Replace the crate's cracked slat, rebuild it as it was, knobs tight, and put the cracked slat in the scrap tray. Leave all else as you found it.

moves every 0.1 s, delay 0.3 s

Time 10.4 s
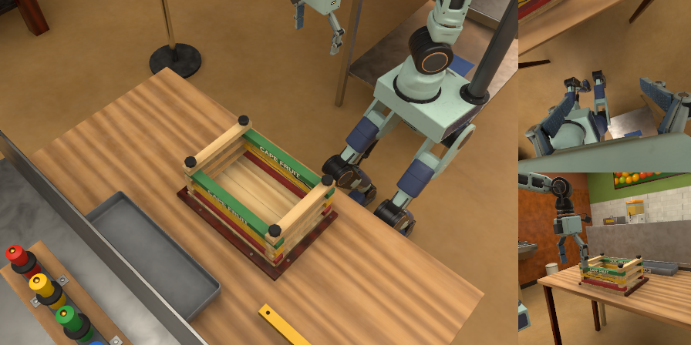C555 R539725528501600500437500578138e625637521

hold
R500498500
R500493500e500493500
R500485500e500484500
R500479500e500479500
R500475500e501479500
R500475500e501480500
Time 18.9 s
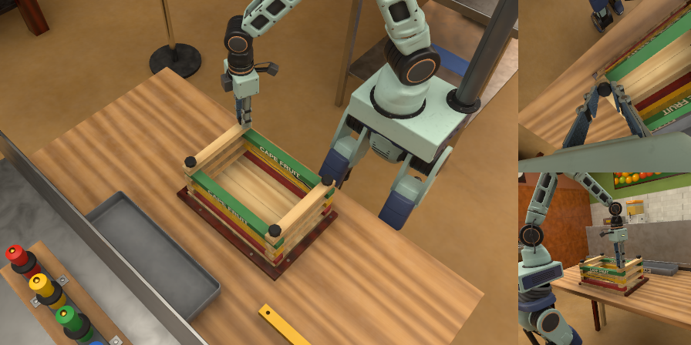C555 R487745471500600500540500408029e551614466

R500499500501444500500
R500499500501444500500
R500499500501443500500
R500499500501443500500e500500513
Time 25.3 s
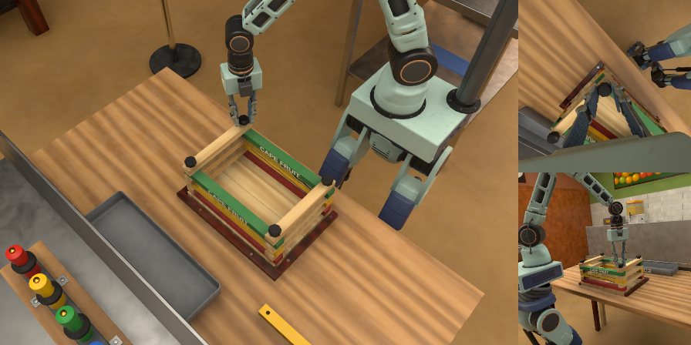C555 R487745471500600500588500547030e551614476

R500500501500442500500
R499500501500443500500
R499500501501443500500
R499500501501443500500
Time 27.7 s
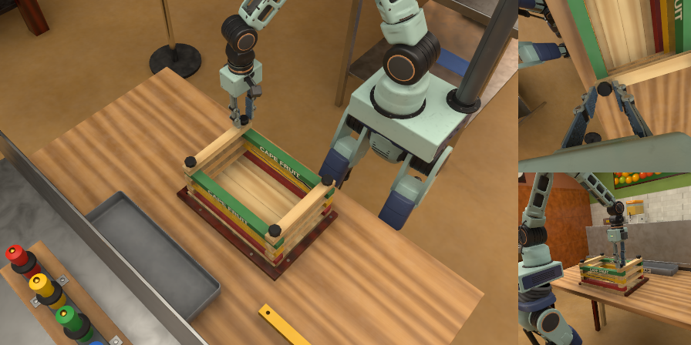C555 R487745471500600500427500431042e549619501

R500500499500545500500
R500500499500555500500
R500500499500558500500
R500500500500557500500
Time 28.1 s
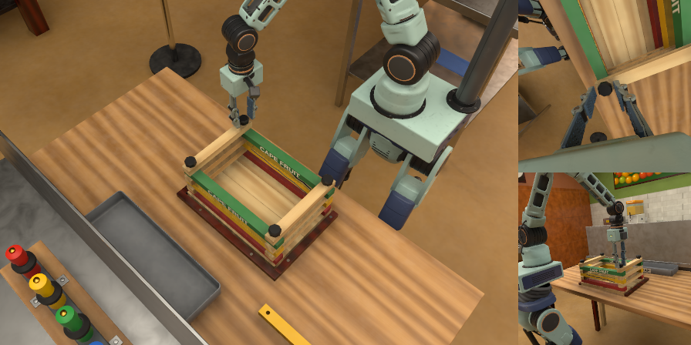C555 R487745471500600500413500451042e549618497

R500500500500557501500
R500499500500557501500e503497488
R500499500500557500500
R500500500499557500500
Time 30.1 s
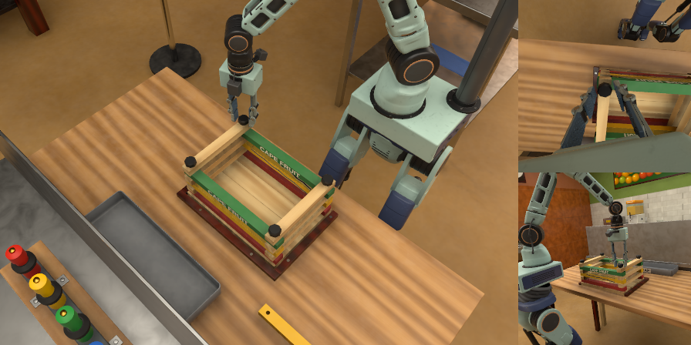C555 R487745471500600500581500442042e551614468

hold
hold
R501500500500496500500
R501500500500476500500
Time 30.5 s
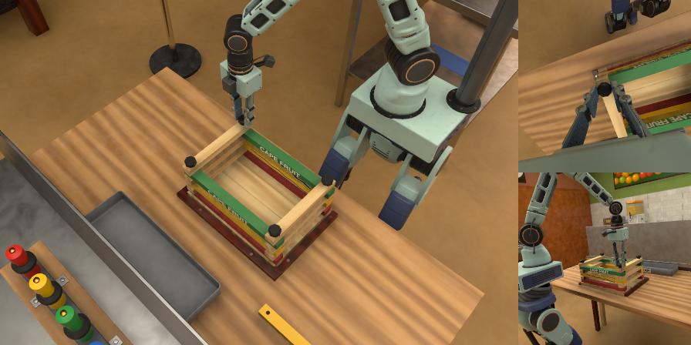C555 R487745471500600500568500427030e551614468

R501500500500454500500e500499512
R500500500500444500500
R500500500500443500500
R500500501500442500500
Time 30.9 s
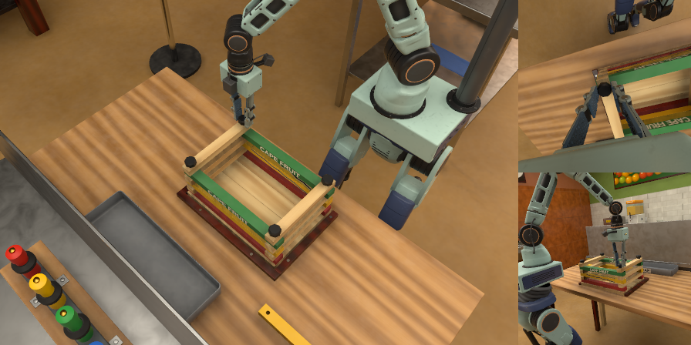C555 R487745471500600500584500445030e551614470

R500500501500442500500
R500500501500442500500e500500514
R500500501500443500500
R500500501500443500500
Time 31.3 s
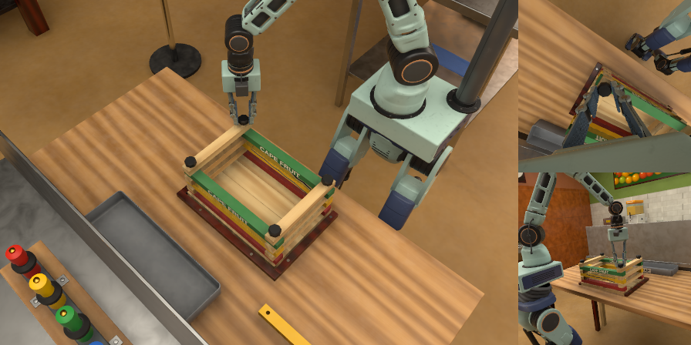C555 R487745471501600500596499527030e551614475

R500500501500442500500
R500500501500442500500
R500500501500443500500e500502514
R500500501501443500500
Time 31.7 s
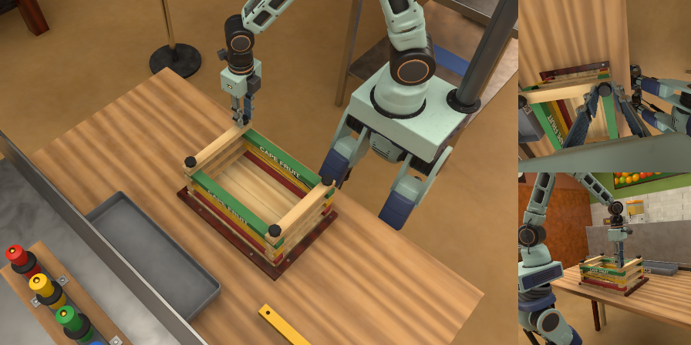C555 R487745471500600500543500590030e551614480

R500500501501443500500
R500500501500443500500
R500500501500443500500e498503515
R500500501501442500500
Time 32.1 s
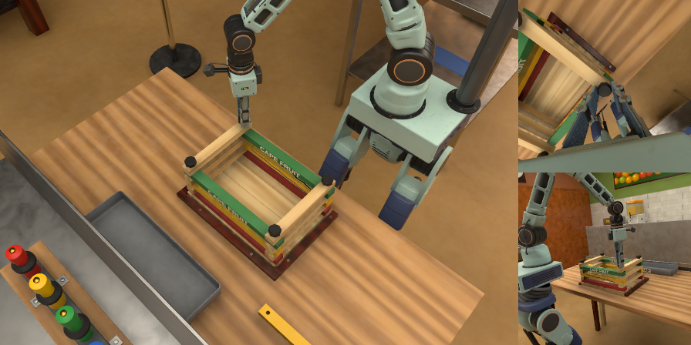C555 R487744471500600500459500591030e551615485

R500500501501443500500
R500500501500443500500
R500500501500442500500e498506520
R500500501500442500500
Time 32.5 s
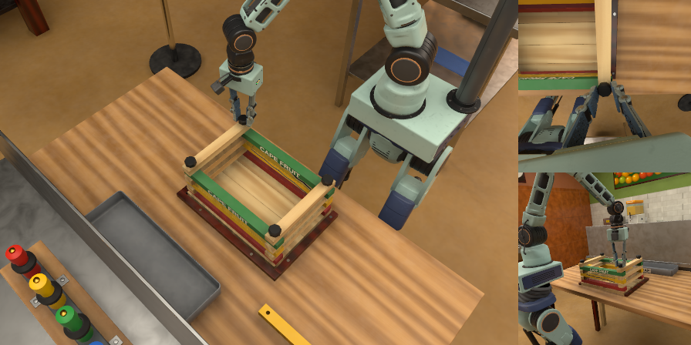C555 R487744471500600500404500529030e550616491

R500500501500447500500
R500500501501467500500
R500500501501488500500
hold
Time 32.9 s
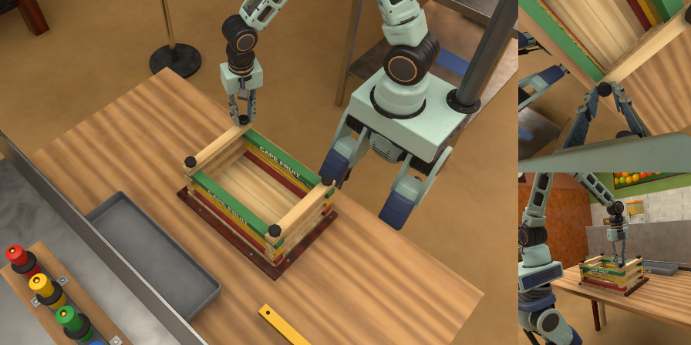C555 R487744471500600500415500447029e549618499

hold
R500500501500501499511
hold
hold
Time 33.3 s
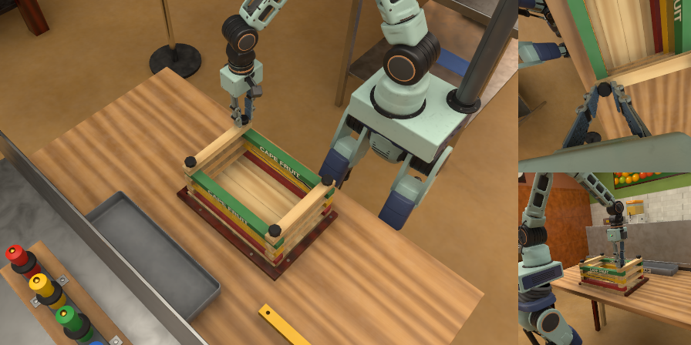C555 R487744471500600500428500431029e549619500

hold
R500501500500504500500
R500501500500524501500
R501500499500545501500
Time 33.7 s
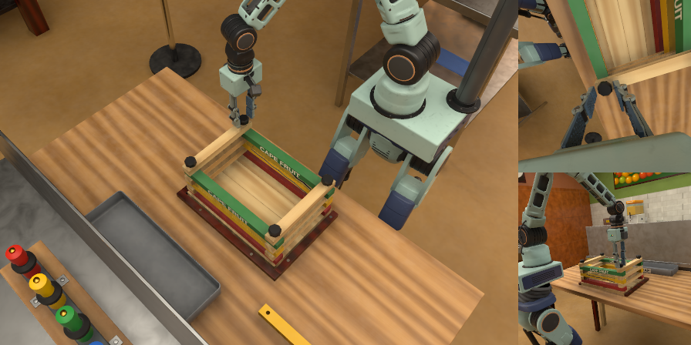C555 R487744471501600500427500432041e549619500

R501499499500555500500
R500499500500557500500
R499500500500558500500e501496486
R500500499500557500500
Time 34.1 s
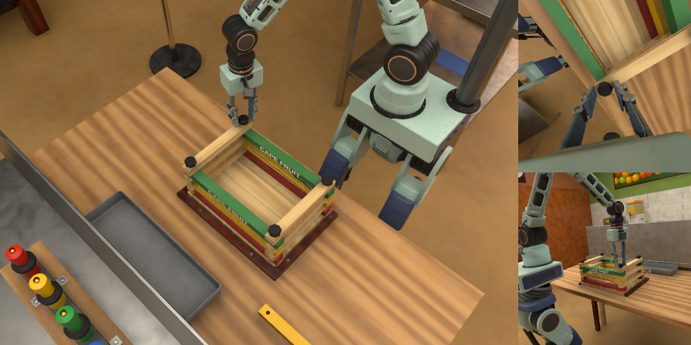C555 R487744471500600500405500470041e550617495

R500500500500557500500
R500500500500557500500
R500500500500557500500
R500500500500558501500
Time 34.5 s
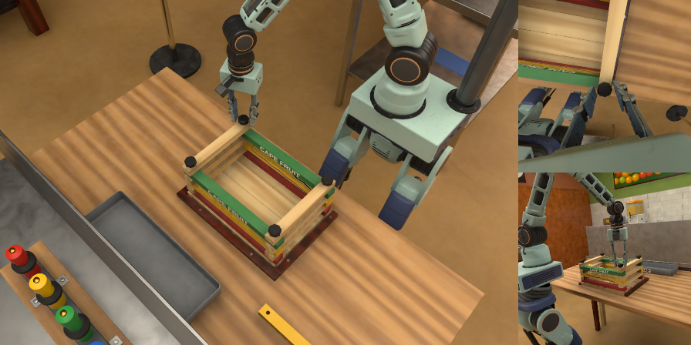C555 R487744471500600500415500552041e550615488

R500500500500558501500
R500500499500557500500
R500500500499557500500e501499492
R500500500500557500500
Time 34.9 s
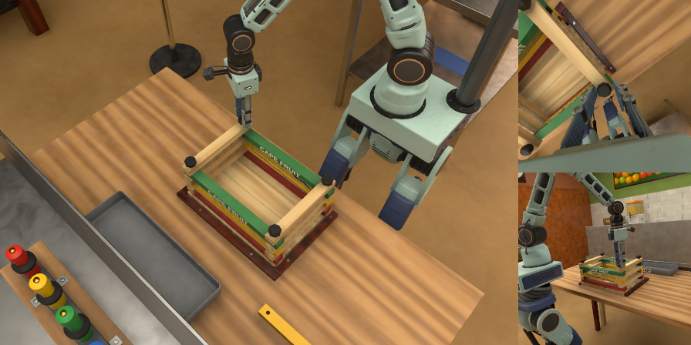C555 R487745471500600500484500599041e551614482

R500500500500557500500
R500500499500557500500
R500500500500557500500
R500500500500557500500
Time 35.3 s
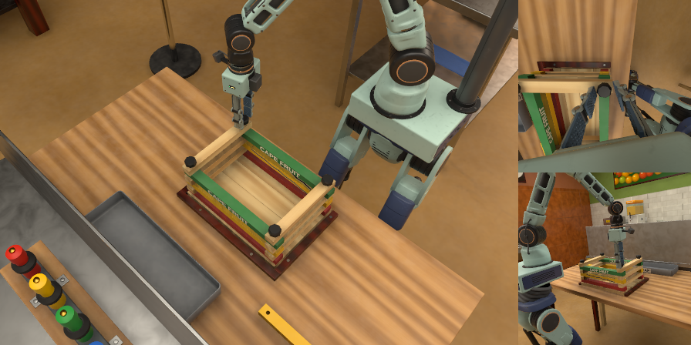C555 R487745471501600500564499577041e551614477

R500500500500558501500
R500500500500558501500e502500492
R500500500500557500500
R500500500500552500460
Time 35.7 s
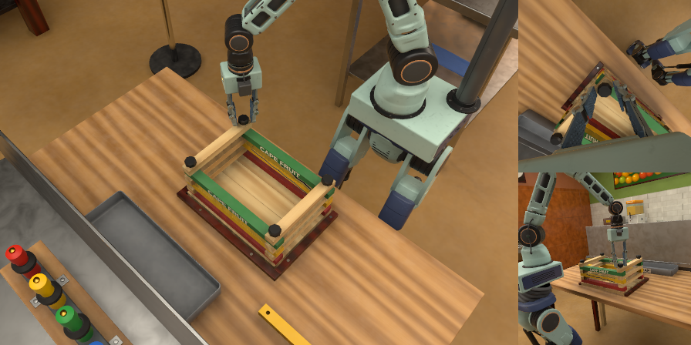C555 R487745471500600500600500502041e551614472

R500500499500533500500
hold
R501500500500502500500
hold
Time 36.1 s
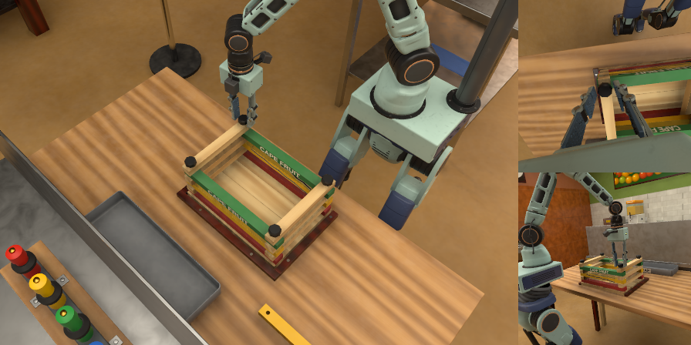C555 R487744471500600500572500430035e551614468

hold
R501500500500496500500
R501500500500476500500
R501499500500455499500
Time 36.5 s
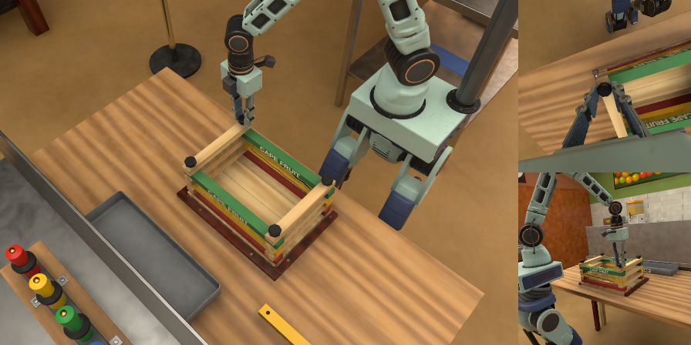C555 R487744471500600500568500427029e551614468

R501499501500445499500
R500499501500443500500
R500499501500442500500e499499514
R500499501501443500500
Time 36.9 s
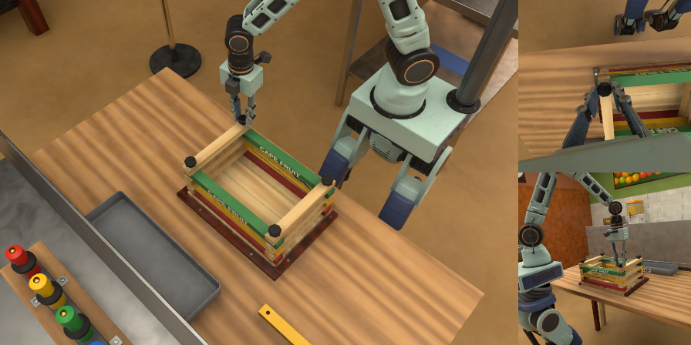C555 R487744471500600500593500463029e551614471

R500499501501443500500
R500498501500443500500
R500498501500443499500
R500498501501443500500e499501513
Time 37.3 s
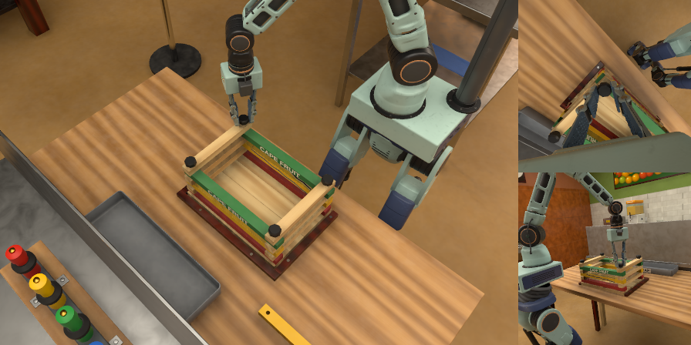C555 R487744471500600500589500547029e551614476

R500498501501444500500
R499498501501443500500
R499498501501443500500
R499498501501443500500
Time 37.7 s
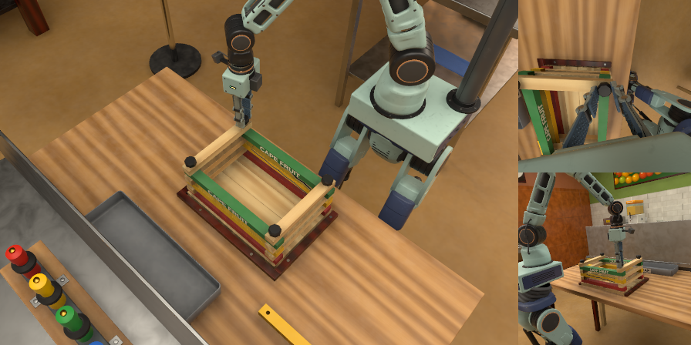C555 R487744471500600500524500597029e551614481

R499497501501443500500
R500497501501442500500e501502515
R500497501500443500500
R500497501500443500500
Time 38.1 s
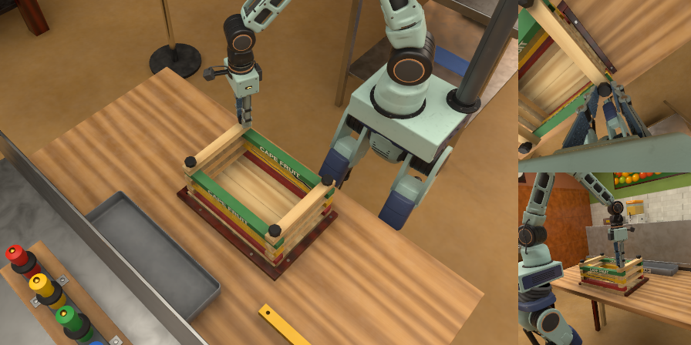C555 R487744471501600500443500582029e550615486

R500497501500443500500
R500497501500443500500
R500497501500443500500e500505518
R500497501500443500500
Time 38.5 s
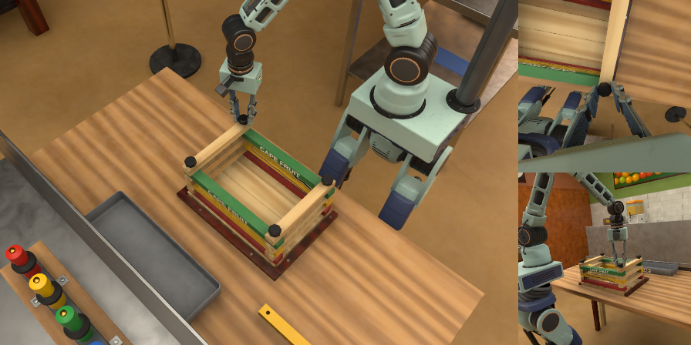C555 R487744471501600500401501510029e550616493

R500497501500443500500
R501498501501446500500
R501500500501467500500
R501500501500489499500
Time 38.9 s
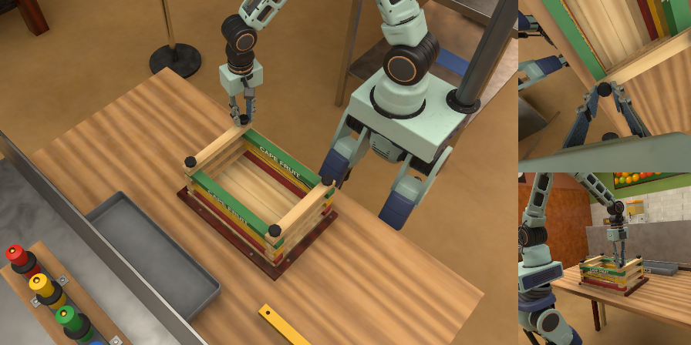C555 R487744471500600500427500432029e550619500

hold
R501501501500500500500
hold
hold
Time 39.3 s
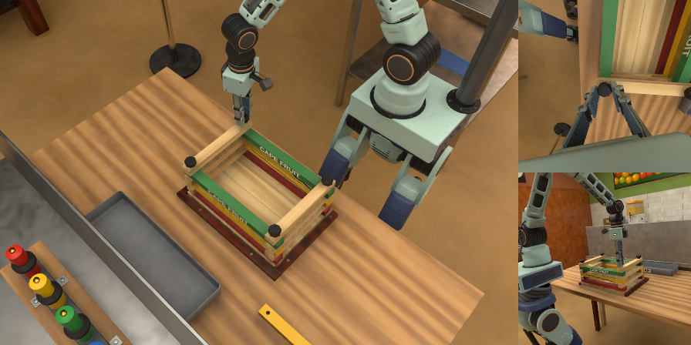C555 R487743471500600500460500408028e549620503

R500490501500502499500e505498501
R500479502500507499500e511493498
R497476506500523500500e512490493
R494482511500540500500e509492489
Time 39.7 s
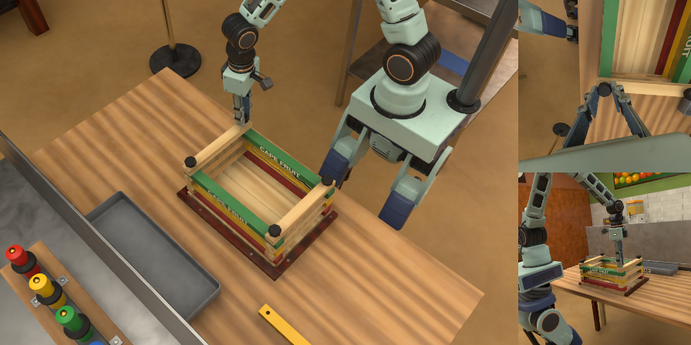C555 R487743471500600500460500408028e550619503

R491492514500550500500
R491501515500552500500
R491507514500552500500
R490510515500552501500
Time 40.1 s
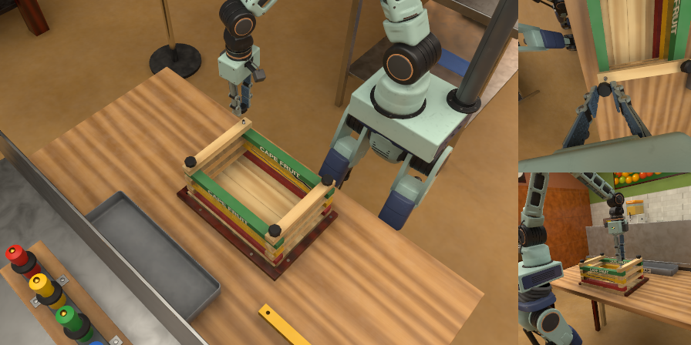C555 R485734475500600500426500433028e554616499

R491514515500552501500
R491516515500552501500
R490519515500553500500
R490523515500553500500e482510499
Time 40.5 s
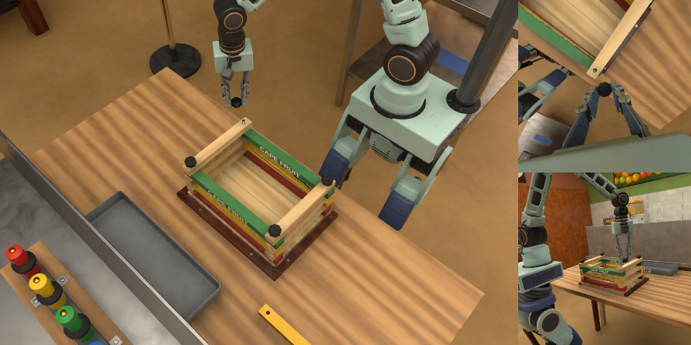C555 R481737481500600500400500505028e551617496

R491528515500553500500
R491531515500553501500
R491539514501551501500
R492546514500548500500
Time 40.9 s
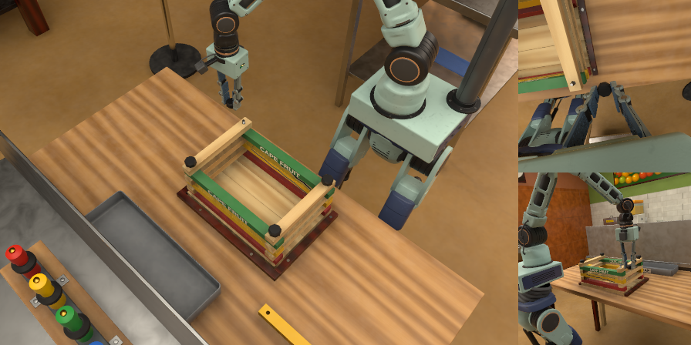C555 R477747488501600500434501575028e543621495

R493552511500538500500
R496552507500525501500
R498543503501512501500
R499531501
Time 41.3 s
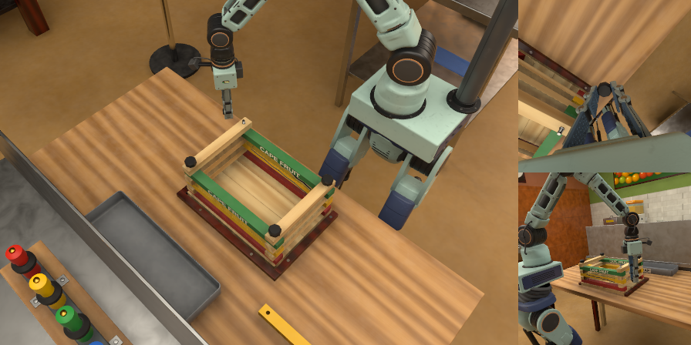C555 R473765494501600500501500600028e530631494

R500519500
R500512499
R500505500
hold
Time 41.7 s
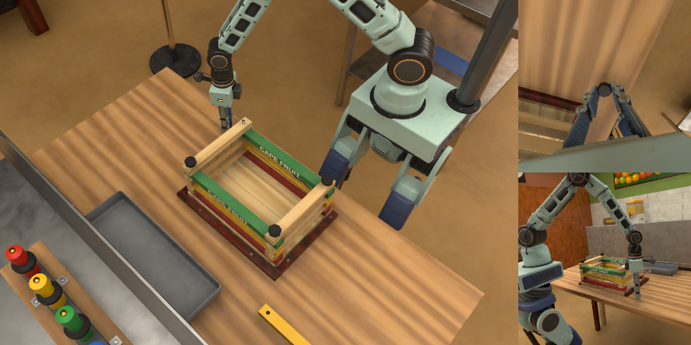C555 R473782495501600500517500599028e522640493

hold
hold
hold
hold
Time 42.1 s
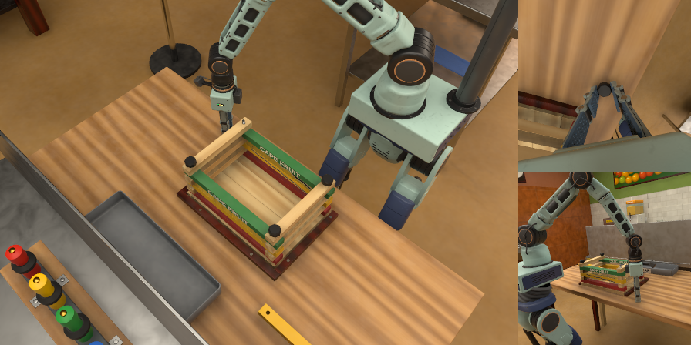C555 R473784495501600500516500599028e522640493

hold
hold
R501500500500500500524
hold
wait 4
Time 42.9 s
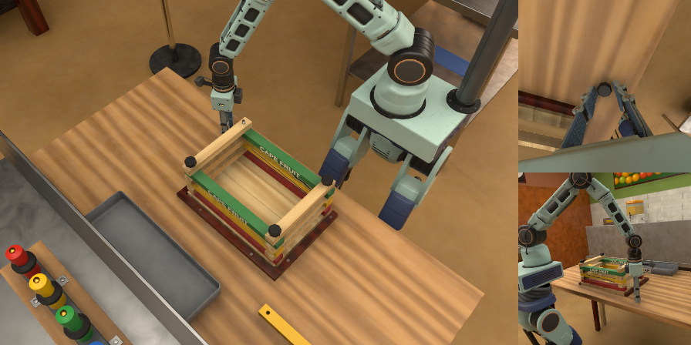C555 R473784495501600500517500599051e522640493

R500494500
R500482500
R499467496500504500500
R497453490500511500500e522474492
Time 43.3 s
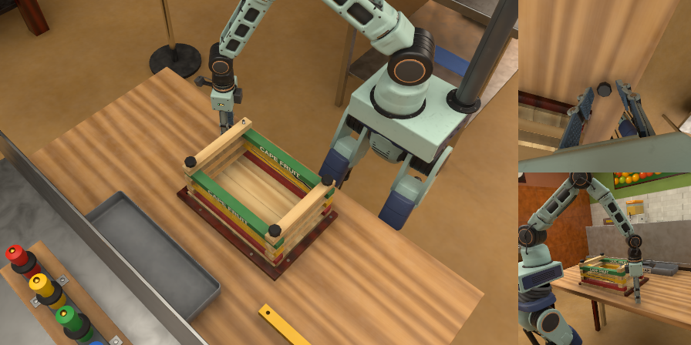C555 R473783495501600500516500599053e522640493

R493447480500522500500
R490449470500532500500
R487454460499540500500
R486458455499545500500
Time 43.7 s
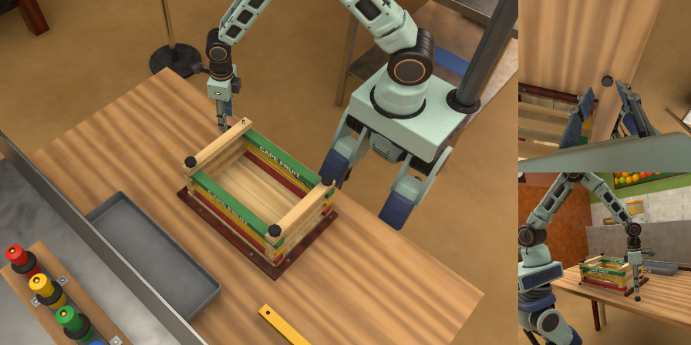C555 R471765491500600500533500594053e531629489

R485461452500547499500
R484466450500548499500
R482470448500548500500
R482474446500547500500
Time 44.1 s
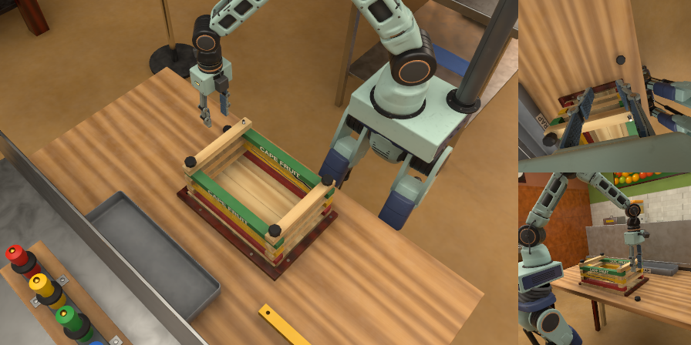C555 R465746473500600500583500556053e536623474

R483479445499543500500e495508472
R483486446499537500500e493512474
R485493456500527500500e492513477
R490499469500515500500
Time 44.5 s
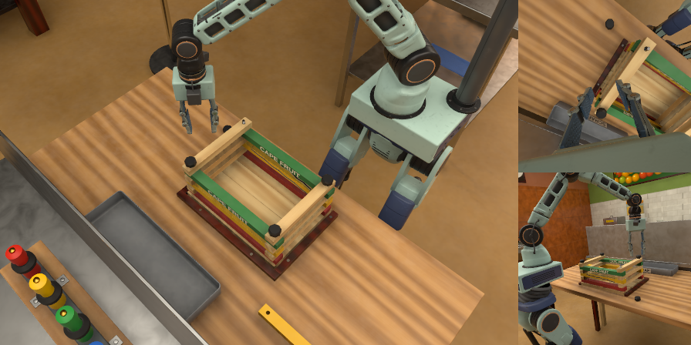C555 R458734449501600500599499490053e536625460

R494501482500506500500
hold
R499501499499500501500
hold
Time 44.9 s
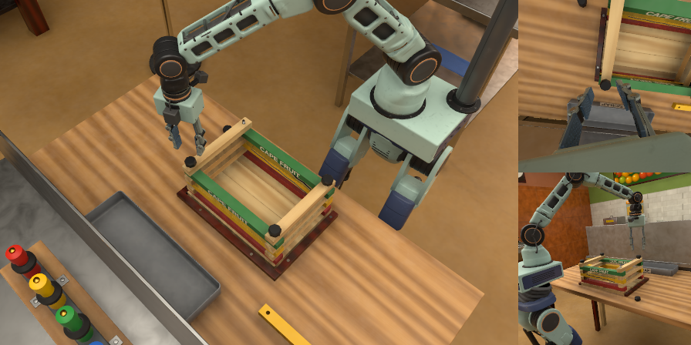C555 R453733435501600501593499464053e532630452

hold
R500507500
R500515500500501500500
R500521500
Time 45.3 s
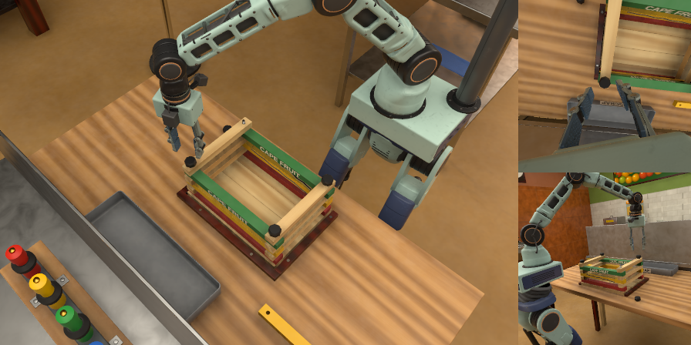C555 R453733435500600500593500464053e533630452

R499523500
R500521500
R500516499
R500508499
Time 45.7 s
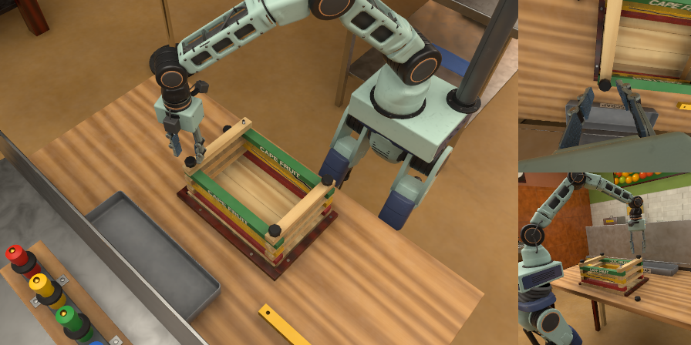C555 R453741435500600500593500463053e530633451

R500503500
hold
R500500500500500500460
R500500500500500500460
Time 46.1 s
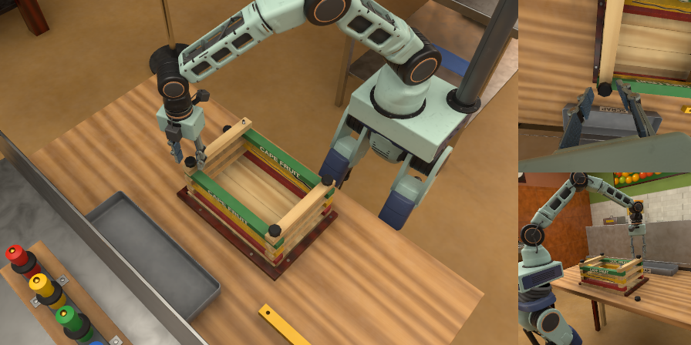C555 R453745435500600500593500463053e529634450

R500500500500500500460
R500500500500500500460
R500499500500500500465
hold
hold
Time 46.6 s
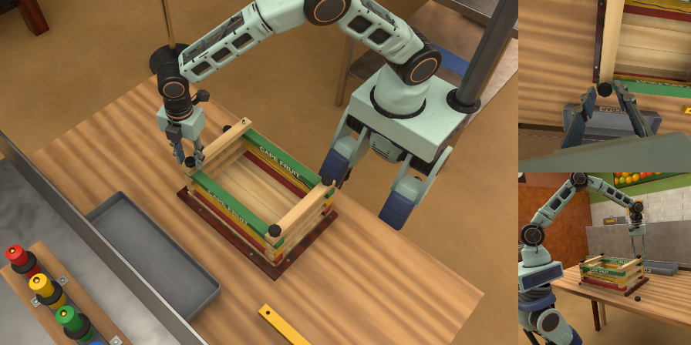C555 R453746435500600500593500463030e529634450

hold
hold
hold
R500499500500477500500
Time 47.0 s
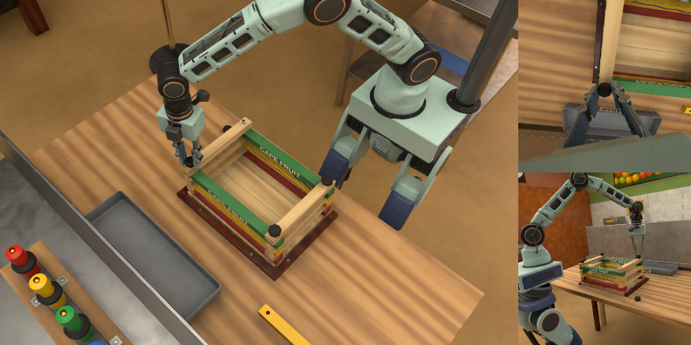C555 R453746434501600500593499463028e529634450

R500499500500454500500
R500499500500445501500
R500499500500445501500
R500499500500445501500e496499518
R500499500500445501500
